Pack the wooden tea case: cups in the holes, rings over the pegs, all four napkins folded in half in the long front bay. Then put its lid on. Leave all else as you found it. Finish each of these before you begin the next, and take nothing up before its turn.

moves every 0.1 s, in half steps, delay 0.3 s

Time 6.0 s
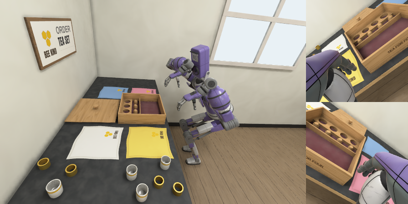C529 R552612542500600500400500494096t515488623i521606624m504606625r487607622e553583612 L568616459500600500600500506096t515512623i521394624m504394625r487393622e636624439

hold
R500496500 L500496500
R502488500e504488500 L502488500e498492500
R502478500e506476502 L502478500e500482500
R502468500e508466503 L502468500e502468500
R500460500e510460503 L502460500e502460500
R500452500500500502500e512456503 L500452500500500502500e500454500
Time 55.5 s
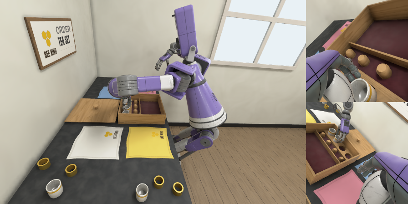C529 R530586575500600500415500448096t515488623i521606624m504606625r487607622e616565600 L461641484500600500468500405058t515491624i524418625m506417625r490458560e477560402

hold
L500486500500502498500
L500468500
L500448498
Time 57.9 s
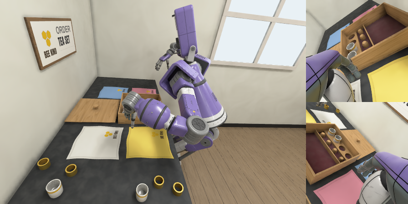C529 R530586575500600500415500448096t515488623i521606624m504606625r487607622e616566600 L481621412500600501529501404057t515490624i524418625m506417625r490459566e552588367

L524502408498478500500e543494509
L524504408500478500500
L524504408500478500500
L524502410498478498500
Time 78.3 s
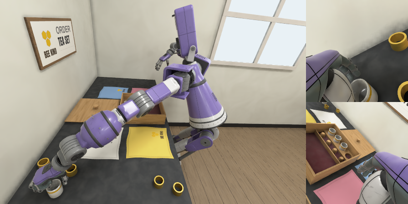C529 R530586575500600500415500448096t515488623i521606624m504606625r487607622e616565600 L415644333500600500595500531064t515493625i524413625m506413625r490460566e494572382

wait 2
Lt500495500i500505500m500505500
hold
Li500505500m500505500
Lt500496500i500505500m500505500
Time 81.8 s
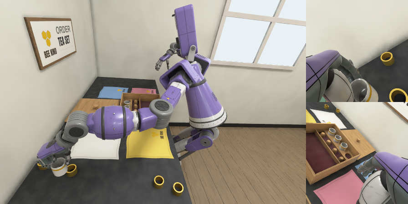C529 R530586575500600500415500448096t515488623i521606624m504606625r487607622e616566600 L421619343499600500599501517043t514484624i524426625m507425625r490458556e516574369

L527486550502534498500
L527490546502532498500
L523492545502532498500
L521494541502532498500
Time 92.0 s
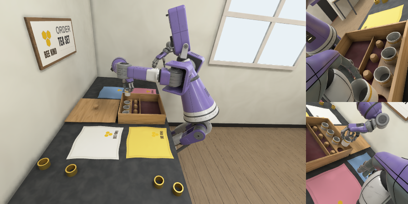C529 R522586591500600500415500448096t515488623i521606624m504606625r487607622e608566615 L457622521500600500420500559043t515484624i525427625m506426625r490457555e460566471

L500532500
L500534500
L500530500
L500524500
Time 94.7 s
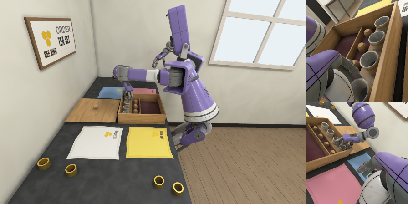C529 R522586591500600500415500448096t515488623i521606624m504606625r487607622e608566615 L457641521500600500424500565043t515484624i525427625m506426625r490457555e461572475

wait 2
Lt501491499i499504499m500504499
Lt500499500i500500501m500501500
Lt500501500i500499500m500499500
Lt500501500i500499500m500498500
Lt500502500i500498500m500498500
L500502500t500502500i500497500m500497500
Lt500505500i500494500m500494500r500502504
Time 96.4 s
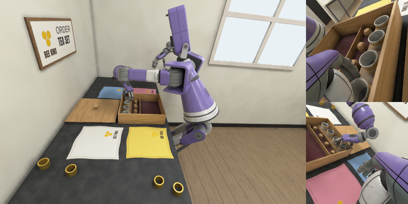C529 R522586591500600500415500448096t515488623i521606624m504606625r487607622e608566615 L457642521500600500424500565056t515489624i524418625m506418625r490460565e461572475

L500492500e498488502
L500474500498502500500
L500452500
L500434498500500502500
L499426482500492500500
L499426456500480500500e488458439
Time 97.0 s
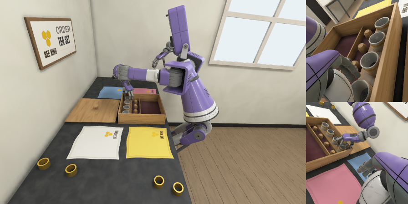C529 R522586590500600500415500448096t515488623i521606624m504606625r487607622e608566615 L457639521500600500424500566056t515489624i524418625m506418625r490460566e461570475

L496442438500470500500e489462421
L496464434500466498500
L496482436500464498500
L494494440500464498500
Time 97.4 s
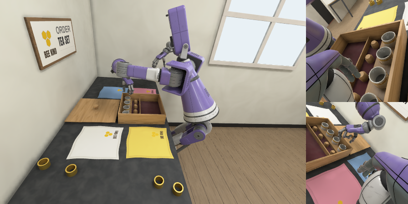C529 R522586591500600500415500448096t515488623i521606624m504606625r487607622e608566615 L457624517499600500420499560056t515489624i524418625m506418625r490460566e459562468

L493500444500464500500
L495500448500466500500
L495500450500466498500e512496437
L493500450498466498500
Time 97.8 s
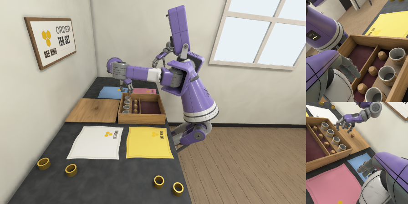C529 R522586591500600500415500448096t515488623i521606624m504606625r487607622e608566615 L456619502499600500406499534056t515489624i524418625m506418625r490460566e459560445

L491500452500466500500
L493502454500466500500
L493500454500464500500
L493500456500464500500
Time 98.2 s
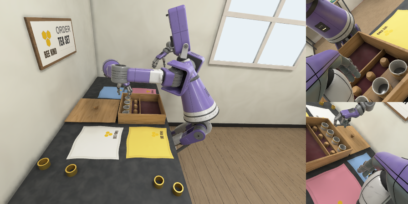C529 R522586591500600500415500448096t515488623i521606624m504606625r487607622e608566615 L455618492500600499401500512056t515489624i524418625m506418625r490460566e462559435

L491500456500466500500
L491500456500466500500
L491500458500466498500
L491500458500464498500
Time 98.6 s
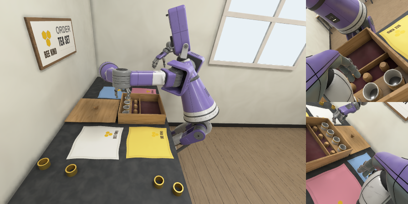C529 R522586590500600500415500448096t515488623i521606624m504606625r487607622e608566615 L453619482500600500401499485056t515489624i524418625m506418625r490460566e467561422

L492500460500466500500e529496456
L492500462500466500500
L492498462500466500500
L489500459500466500500
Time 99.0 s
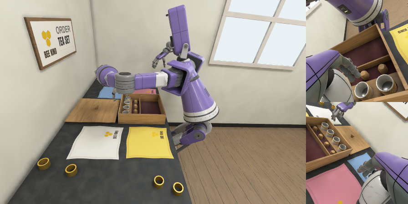C529 R522586591500600500415500448096t515488623i521606624m504606625r487607622e608566615 L451619471500600500410500456056t515489624i524418625m506418625r490460566e475561409

L489502459500464500500
L490500461500464500500
L490500461500466500500
L490500461500466500500
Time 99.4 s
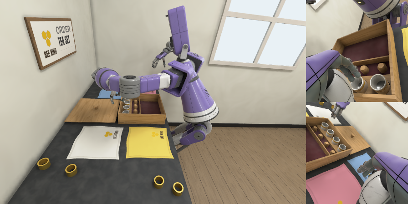C529 R522586591500600500415500448096t515488623i521606624m504606625r487607622e608565615 L450619464500600500422500437056t515489624i524418625m506418625r490460566e480562402

L489500459498466500500
L491500458498466500500
L489500457500464500500
L489500457500466500500
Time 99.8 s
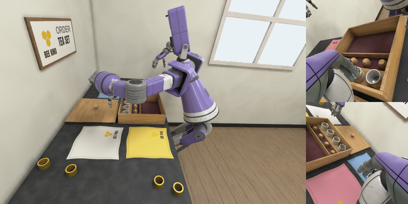C529 R522586591500600500415500448096t515488623i521606624m504606625r487607622e608566615 L447619455501600500442500418056t515489624i524418625m506418625r490460566e488564395

L489500457500466502500
L489500457500466502500
L489500453500466500500
L489500453500466500500
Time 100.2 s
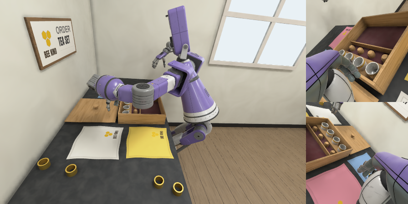C529 R522586591500600500415500448096t515488623i521606624m504606625r487607622e608566615 L445619445501600500466500406056t515489624i524418625m506418625r490460566e496565389

L489500453500466500500
L489502453500464500500
L487502453500466500500
L487502453500466500500
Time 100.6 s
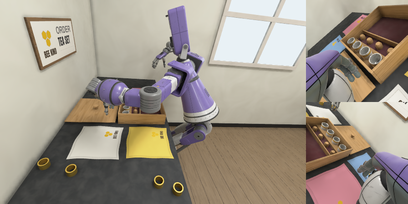C529 R522586591500600500415500448096t515488623i521606624m504606625r487607622e608566615 L443619435501600500491500400056t515489624i524418625m506418625r490460566e505567385

L487502453498466500500
L487502453498466500500
L487504453500466500500
Re500500498 L487504451500464500500e526508492
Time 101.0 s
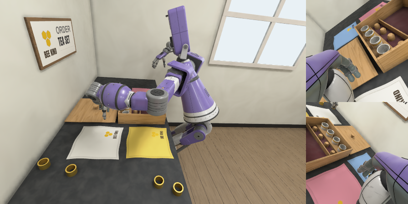C529 R522586591500600500415500448096t515488623i521606624m504606625r487607622e608566615 L440619425501600501518500402056t515489624i524418625m506418625r490460566e511567382

L487504451500464500500
L485504453500466502500
L487508453498466500500
L485506449498464500500
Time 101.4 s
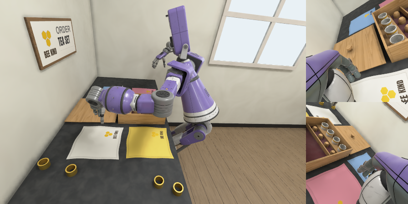C529 R522586591500600500415500448096t515488623i521606624m504606625r487607622e608565615 L437620414501600500544500410056t515489624i524418625m506418625r490460566e517568381

L485506449500466502500
L485508447500466502500
L485508447500466500500
L483508447500466500500
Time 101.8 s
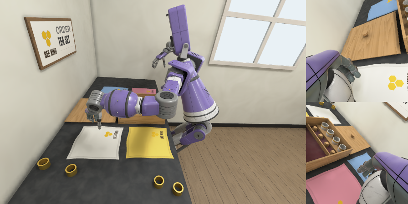C529 R522586591500600500415500448096t515488623i521606624m504606625r487607622e608565615 L434621403501600500566500425056t515489624i524418625m506418625r490460566e521568380

L483510447498466500500e502504498
L483512445498466500500
L482512441500464500500
L482514439500466500500
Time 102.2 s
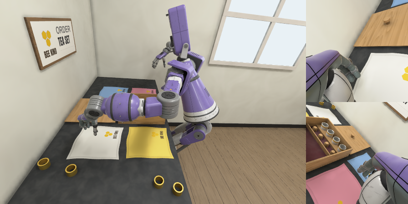C529 R522586591500600500415500448096t515488623i521606624m504606625r487607622e608565615 L430623390501600501585500448056t515489624i524418625m506418625r490460566e522568379

L480516435498466500500
L480516435498466500500
L480522437498466502500
L480532437498470502500
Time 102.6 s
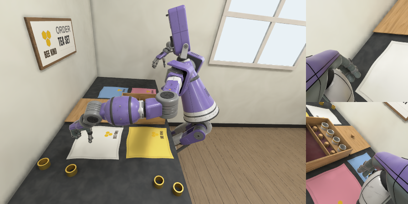C529 R522586591500600500415500448096t515488623i521606624m504606625r487607622e608565615 L427625378501600501595500469056t515489624i524418625m506418625r490460566e521568380

L480540443500476500500
L483544455500482500500
L488538467498486500500
L493530476498490500500
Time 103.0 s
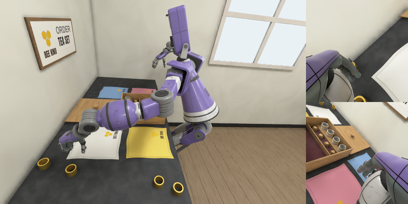C529 R522586591500600500415500448096t515488623i521606624m504606625r487607622e608565615 L423631364500600501600500493056t515489624i524418625m506418625r490460566e516567381

L497518486
L498508494
L500502498
hold
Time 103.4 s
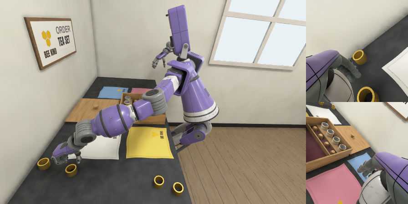C529 R522586591500600500415500448096t515488623i521606624m504606625r487607622e608565615 L420639356501600501600499504056t515489624i524418625m506418625r490460566e508568383

hold
L500504500500498500500t500501500i500498500m500498500
L498510500498498500500
L498518502
L498522502
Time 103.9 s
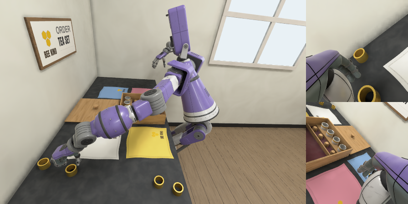C529 R522586591500600500415500448096t515488623i521606624m504606625r487607622e608565615 L420640355500600501600500505056t515489624i524418625m506418625r490460566e507568384

L498522502
L500522500
L500522500
L498518500
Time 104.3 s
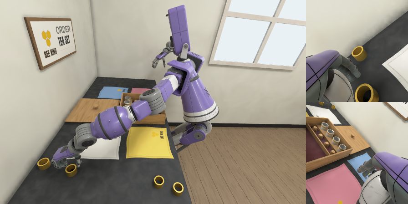C529 R522586591500600500415500448096t515488623i521606624m504606625r487607622e608565615 L420643356500600500600500506059t515490624i524416625m506416625r490460566e506569384

L500512498
L500508500
L500504500
hold
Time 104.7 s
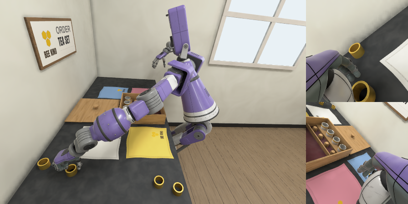C529 R522586591500600500415500448096t515488623i521606624m504606625r487607622e608565615 L420648356500600500600500506059t515490624i524416625m506416625r490460566e503569386

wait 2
Lt500495500i500505500m500505500
hold
Lt500495500i500505500m500505500
Lt500496500i500505500m500505500
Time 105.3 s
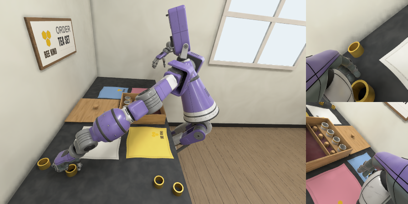C529 R522586591500600500415500448096t515488623i521606624m504606625r487607622e608565615 L419649356500600500600500506059t515490624i524416625m506416625r490460566e502569386

Lt500496500i500505500m500505500
Lt500496500i500505500m500505500
Lt500496500i500505500m500505500
Lt500496500i500505500m500505500
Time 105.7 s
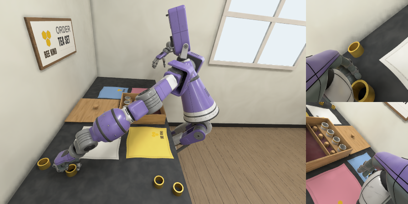C529 R522586591500600500415500448096t515488623i521606624m504606625r487607622e608565615 L419649356500600500600500506048t515485624i524422625m506422625r490460566e502569386

Lt500501500i500501500m501500500
Lt501493499i500502499m500502499r500500499
Lt501486498i499505499m500505498r500500497
Lt501481497i499508499m499508498
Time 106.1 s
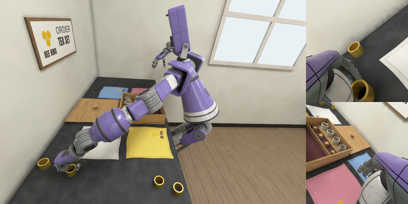C529 R522586591500600500415500448096t515488623i521606624m504606625r487607622e608565615 L419649356500600500600500506040t515483625i524427626m506427625r490460566e502569386

Lt501483497i499508499r500500497
Lt501483496i499510498m500509498r500500497
hold
Lr500500497
Lr500499497
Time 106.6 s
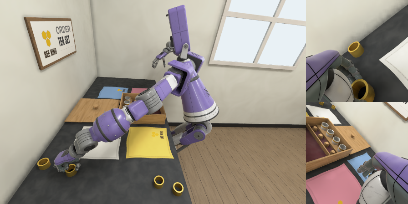C529 R522586591500600500415500448096t515488623i521606624m504606625r487607622e608565615 L420649356500600500600500506037t515480624i524427626m506428625r490460563e502569386

L500492500
L500474502
L502452504500500502500r500499498
L504432508500502502500
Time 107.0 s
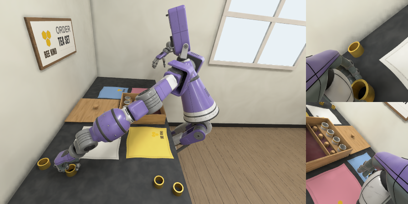C529 R522586591500600500415500448096t515488623i521606624m504606625r487607622e608565615 L419649356500600500600500506037t515480624i524428625m507428625r490460559e502569386

L514426525500510500500
L523430551500520500500t502482496r500499499
L528438568500528500500
L531450578502534500500
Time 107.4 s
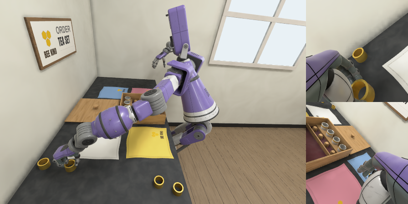C529 R522586590500600500415500448096t515488623i521606624m504606625r487607622e608565615 L420639357499600500600501505037t515480624i524428625m507428625r490458557e509568383

L531464580502538500500
L529480574502536498500
L526488570502536498500
L524492569502538500500
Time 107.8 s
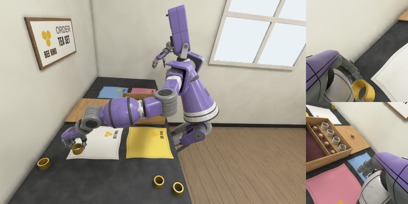C529 R522586591500600500415500448096t515488623i521606624m504606625r487607622e608565615 L426625370499600499599501485037t515480624i524428625m507428625r490457556e521565380

L520494567502538500500
L520496563502538498500
L518496561502538498500
L516496557502536500500
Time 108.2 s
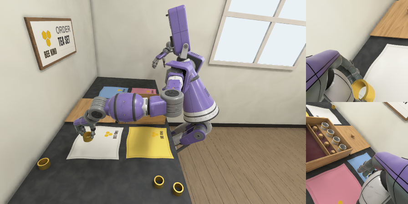C529 R522586591500600500415500448096t515488623i521606624m504606625r487607622e608565615 L432621387499600499590501456037t515480624i524428625m507428625r490457556e526565379

L517496555502536500500
L517496555500536500500
L515496553500534500500
L513496553502536498500
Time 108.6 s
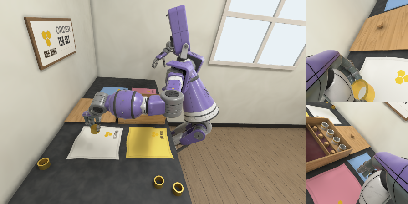C529 R522586591500600500415500448096t515488623i521606624m504606625r487607622e608565615 L435620399499600500576501435037t515480624i524428625m507428625r490457556e525565379

L513496551502536498500
L513498551500536500500e478510503
L515498549500536500500
L515498549500536500500
